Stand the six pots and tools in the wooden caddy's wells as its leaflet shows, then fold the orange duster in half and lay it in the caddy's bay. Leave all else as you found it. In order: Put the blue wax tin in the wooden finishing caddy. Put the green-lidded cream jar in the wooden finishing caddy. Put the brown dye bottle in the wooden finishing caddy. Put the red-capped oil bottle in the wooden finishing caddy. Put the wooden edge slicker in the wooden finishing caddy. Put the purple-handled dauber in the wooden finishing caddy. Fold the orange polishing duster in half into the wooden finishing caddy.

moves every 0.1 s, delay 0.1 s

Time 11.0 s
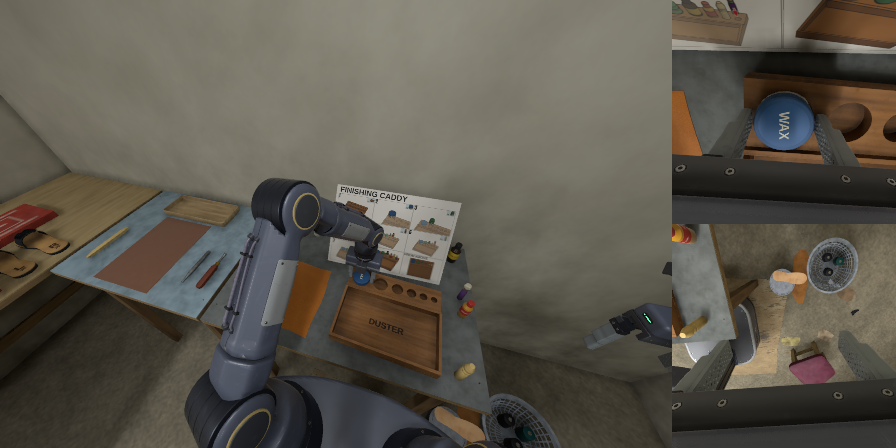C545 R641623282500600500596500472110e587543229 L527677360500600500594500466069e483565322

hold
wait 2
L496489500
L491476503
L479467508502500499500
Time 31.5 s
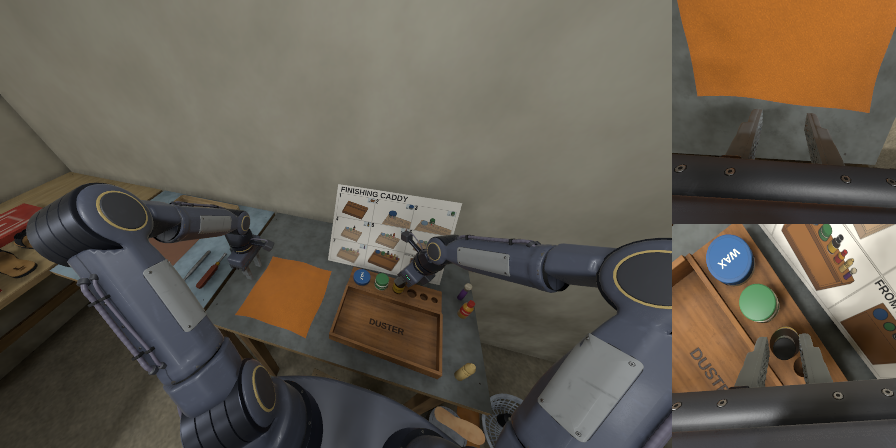C545 R557662349478594526576500564031e593558277 L434667361500600500471500404043e423557303

R522473491498499497500
R540483484494497494516
R552494479492496493500
R555502477492496493511
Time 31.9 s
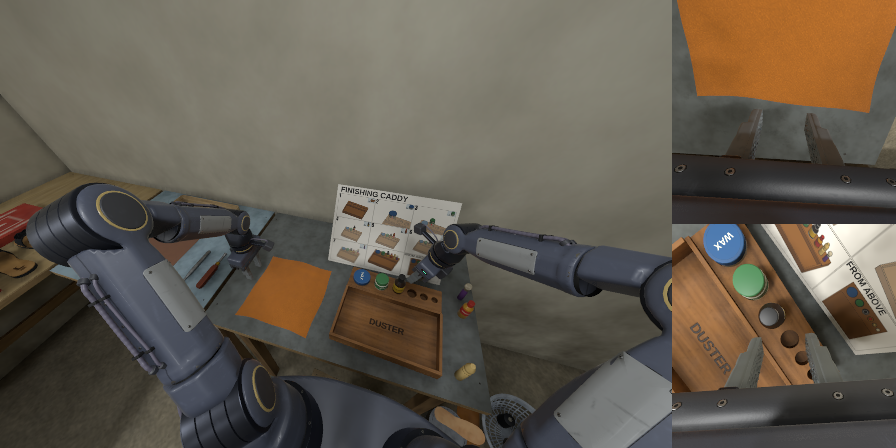C545 R567652345482596521575500566047e595554270 L434667361500600500471500404043e423557303

R558506476492496492500
R556506477492496492508
R556505478492496492500
R555506478492496492503
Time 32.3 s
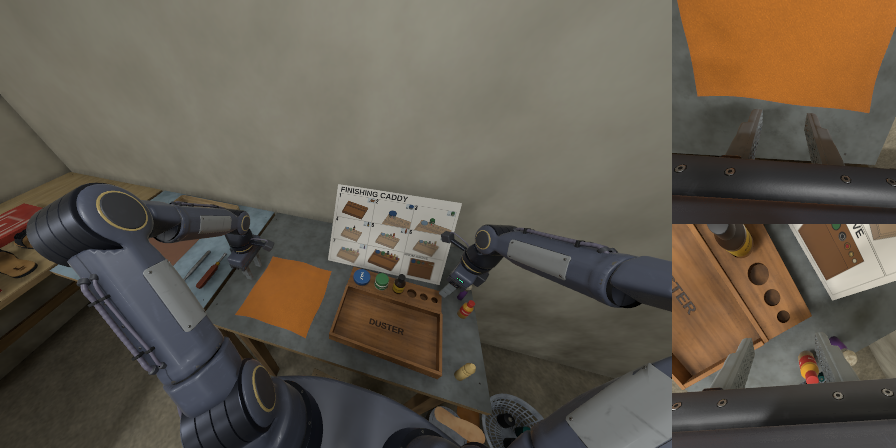C545 R587654336490599510571500570062e599554264 L434667361500600500471500404043e423557303

R543511482494497493500
R528515488496498495500
R513511494
hold
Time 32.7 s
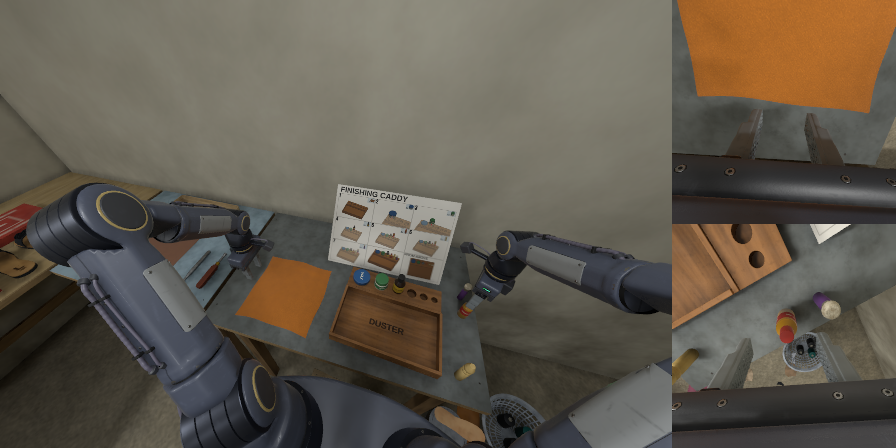C545 R606658329499600500568500574065e602556263 L434667361500600500471500404043e423557303

R500501499
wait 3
R499501499
hold
R499501500
hold
hold
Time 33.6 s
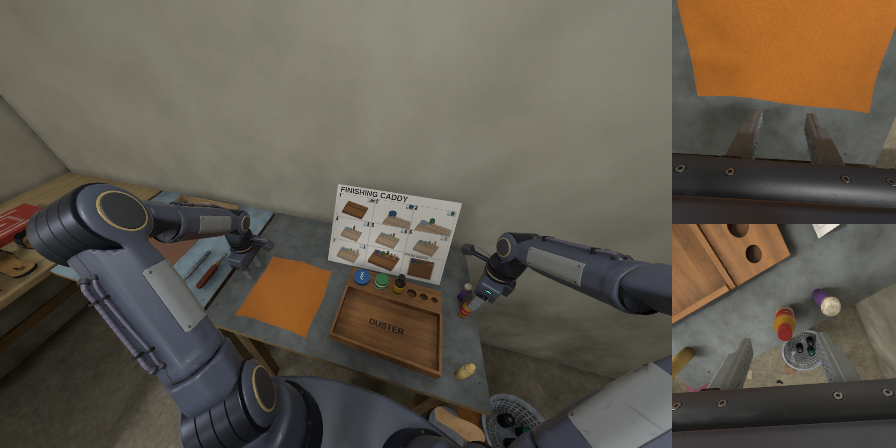C545 R606659329500600500568500574065e602556264 L434667361500600500471500404043e423557303

hold
R500509499500500500476
R501518499500500500465
R501523499
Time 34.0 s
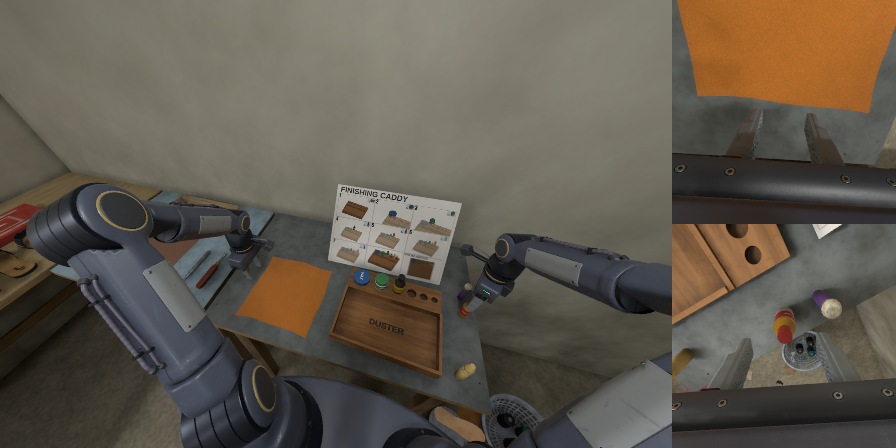C545 R606661329500600500568500574064e602557265 L434667361500600500471500404043e423557304

R501520499500500500469
R500513498
R500507499
R500503499
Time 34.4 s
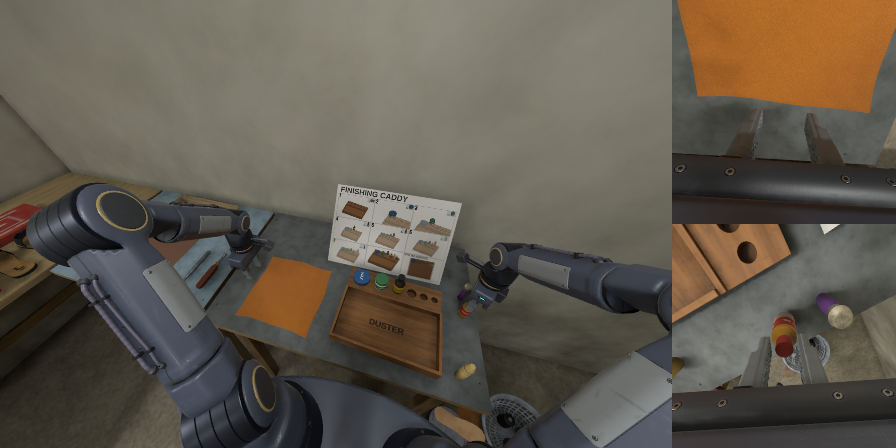C545 R607668329500600500568500574026e604560268 L434667361500600500471500404043e423557303

hold
hold
R500500499500500500485
hold
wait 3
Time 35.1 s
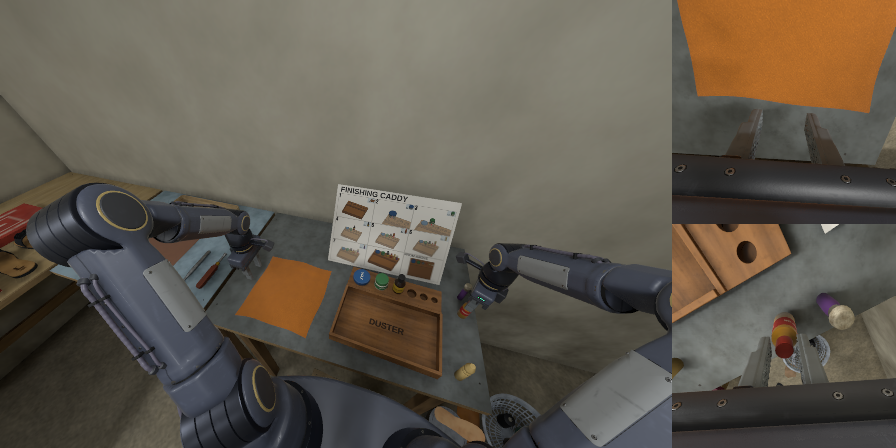C545 R607668329500600500568500574026e604560268 L434667361500600500471500404043e423557303

hold
hold
R500501499500500500494
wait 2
R497487500
R491474503
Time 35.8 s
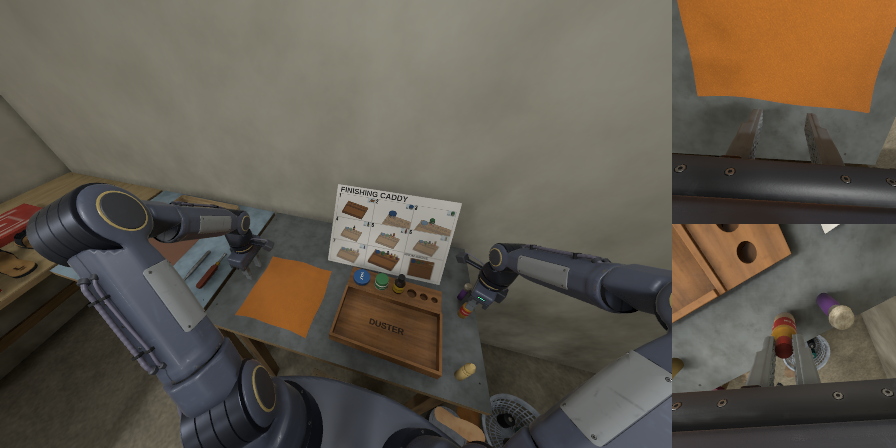C545 R607668329500600500568500574017e604560268 L434667361500600500471500404043e423557303

R476469509
R462474514
R451483518
R449492519
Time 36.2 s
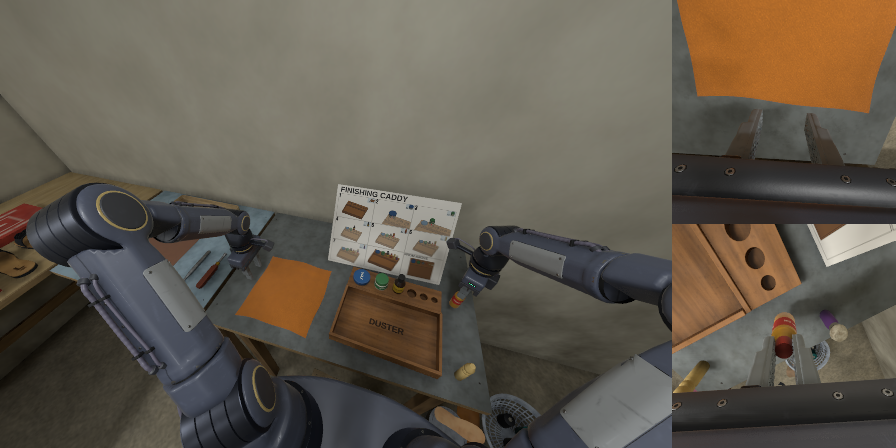C545 R595656333500600500568500574017e599556267 L434667361500600500471500404043e423557304

R447499520e486505523
R449502519
R457506516
R468508512
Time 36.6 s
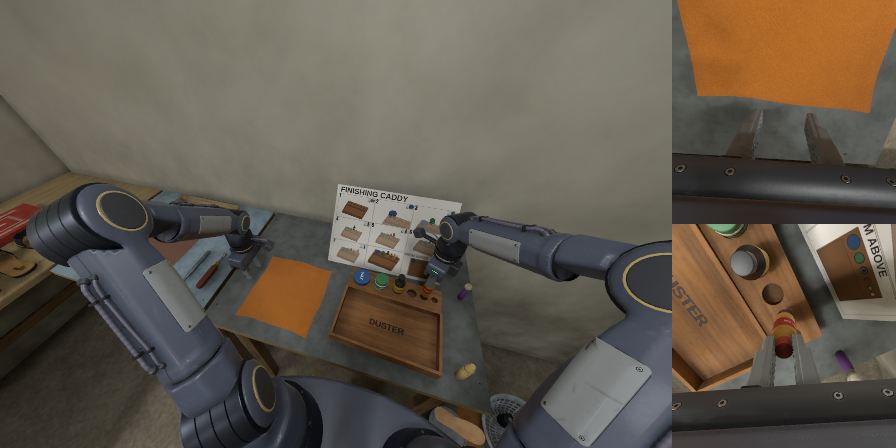C545 R574655342500600499568500574017e593557276 L434667361500600500471500404043e423557303

R483506506
R495502501
hold
hold
